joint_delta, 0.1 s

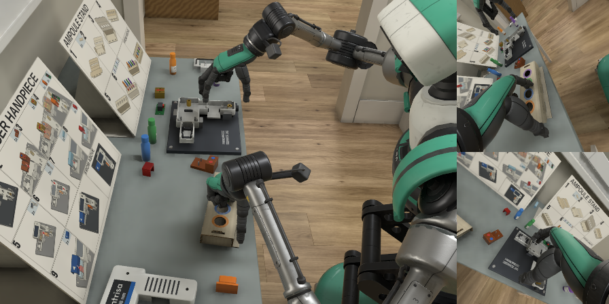R joints 83 48 -47 118 58 -89 37, 568 -137 139, 1 0 -100, 95 30 1, 85, tips 15 -2 125, 24 96 126, 6 98 126, -10 40 66, -21 39 60. L joints 49 57 -23 128 80 -83 -13, 461 164 57, -2 7 -100, -45 89 7, 96, tips 15 12 123, 23 -104 125, 7 -106 125, -10 -40 66, -22 -39 60. Torso joints 90. Base. Camera 346 774 723, 17 -76 -63, -96 -27 6

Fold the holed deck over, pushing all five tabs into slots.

R495522508442479533474494t500504500i500496500m500496500r500500499l501500500 L509494492476498494485500t500500500i500499500m499499501r500500500l500500500 B500500500
